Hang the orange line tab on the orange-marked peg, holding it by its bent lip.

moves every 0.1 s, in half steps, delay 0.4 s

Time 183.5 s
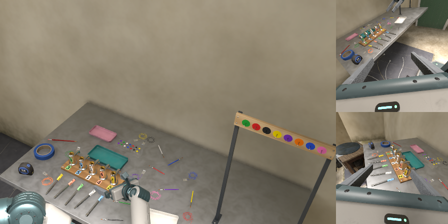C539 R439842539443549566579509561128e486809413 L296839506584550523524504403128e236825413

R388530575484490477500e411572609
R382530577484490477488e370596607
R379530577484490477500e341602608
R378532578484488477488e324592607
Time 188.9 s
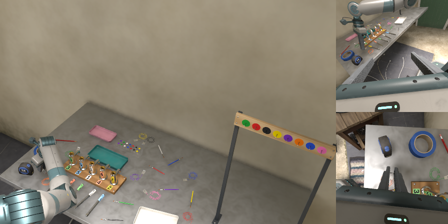C539 R347874584468591524558499581014e407819495 L297838505583550523524505403128e237825413

R508354501522498536500e522516474
R511352501525498539500e520516473
R513350500527500540500e515516474
R514350499527500540500
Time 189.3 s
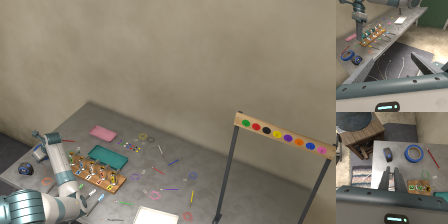C539 R349852580455583533558499581014e418823489 L297838505583550523524505403128e237825413

R517350499529500541500
R520352499529500541500
R522354498530500543500
R526354497530500543500
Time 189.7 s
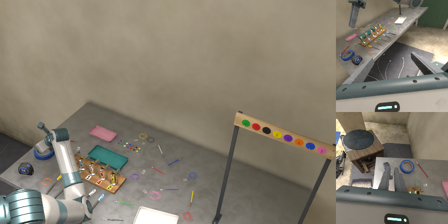C539 R351828579440567543558500581014e424825485 L297838506584550523524505403128e237825413

R529354494530498543500
R536354491529498541500
R542354488529498541500
R550356485527500540500
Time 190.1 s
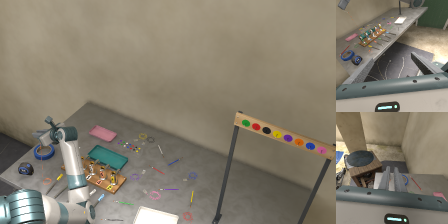C539 R354804578427545552558500581014e427827482 L297838505583550523524505403128e236825413

R557360481527500540500
R568368475525500536500
R577376470525500534500
R587388464523500531500
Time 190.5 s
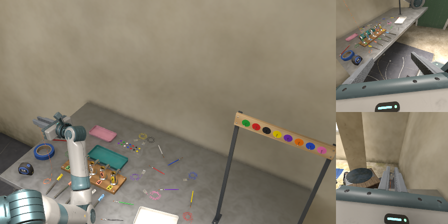C539 R359780576420519557558500581014e428828480 L297838506583550523524505403128e236825413

R596398459520500527500
R605412455516498523500
R613424451512500518500
R617436450
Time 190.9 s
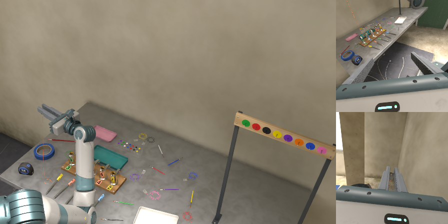C539 R369759571419496558558500581014e429828479 L297838505583550523524505403128e236825413

R620446447
R624456446501504502500
R626464445500510500500e568484472
R628472444500514500500e562490465
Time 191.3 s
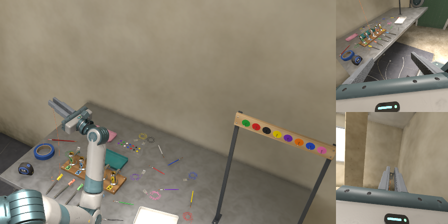C539 R386744563420481557558500581014e434827478 L297838505583550523524505403128e236825413

R626476442500518500500
R623482445500518500500
R616486448500520500500
R604490456500518500500
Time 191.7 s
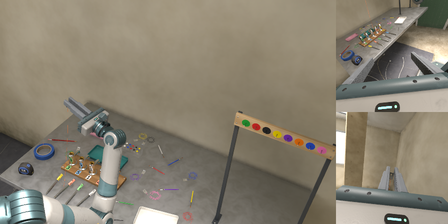C539 R405736554423479560561500579014e446825474 L298838505583550523524505403128e236825413

R587492464500516500500
R560496479
R533498493500506500500
R514502501
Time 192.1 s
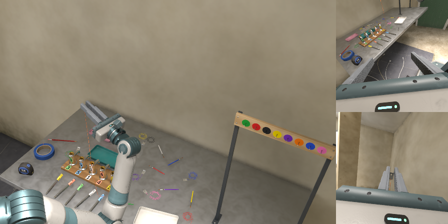C539 R424733544429478567569500573014e454824467 L297838505583550523524505403128e236825413

hold
hold
hold
hold
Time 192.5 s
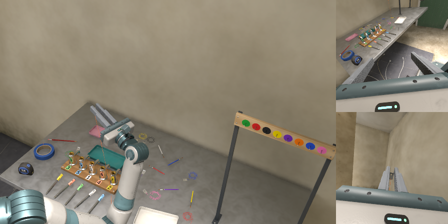C539 R433732540433478571573500569014e459823463 L298838505583550523524505403128e236825413

hold
hold
hold
hold
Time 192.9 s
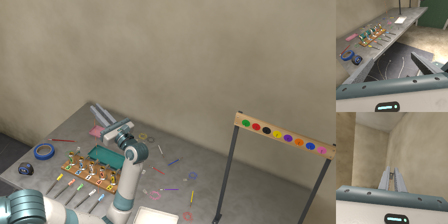C539 R433732540433478571573500569014e459824463 L297838506583550523524505403128e236825413

hold
hold
hold
hold
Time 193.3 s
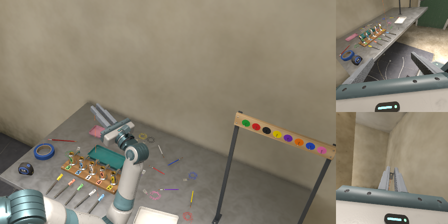C539 R433732540433478571573500569014e459824463 L297838505583550523524505403128e236825413

hold
hold
hold
hold
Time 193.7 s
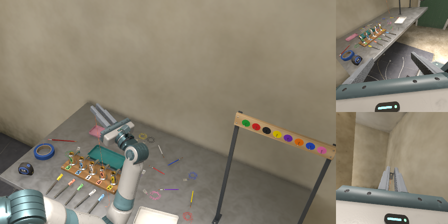C539 R433732540433478571573500569014e459824463 L297838505583550523524505403128e236825413

hold
hold
hold
hold
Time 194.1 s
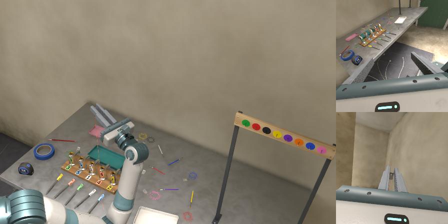C539 R433732540433478571573500569014e459824463 L297838505583550523524505403128e236825413

hold
hold
hold
hold
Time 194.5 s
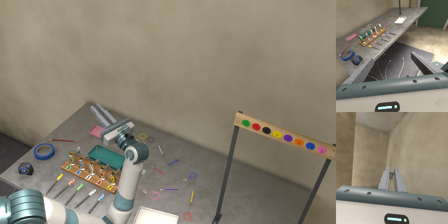C539 R433732540433478571573500569014e459824463 L297838505583550523524505403128e236825413

hold
hold
hold
hold
